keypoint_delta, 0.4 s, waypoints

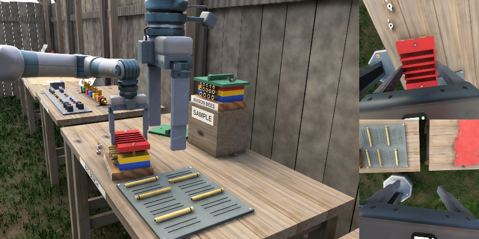R -23 174 536, 0 100 0, 35 0 -94, 128. L -181 391 1090, 0 100 0, 93 0 36, 110. Base. Camera 495, 1 28 96, 100 -2 0

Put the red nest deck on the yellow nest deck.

R500500500500500500500500500 L500522500490500495512500504 B500500500
